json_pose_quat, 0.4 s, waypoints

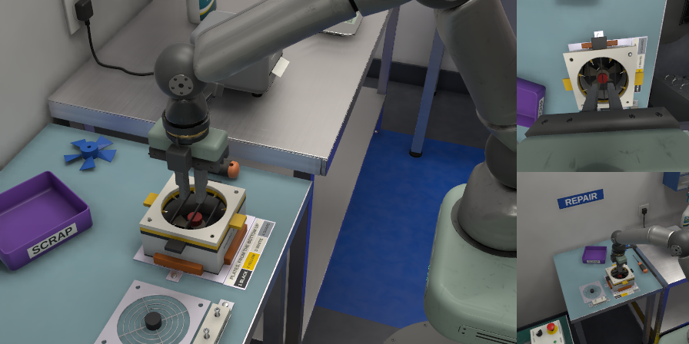R 528 222 909, 0 0 -100, -100 0 0, 17. Base. Camera 191 894 1586, 24 -72 -65, -95 -32 0
{"arm": {"position": [0.528, 0.222, 0.909], "rotation": [0.001, -0.706, 0.708, 0.000], "gripper": 0.017}, "base": [0.000, 0.000, 0.000]}

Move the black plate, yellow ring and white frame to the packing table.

{"arm": {"position": [0.528, 0.222, 0.870]}}
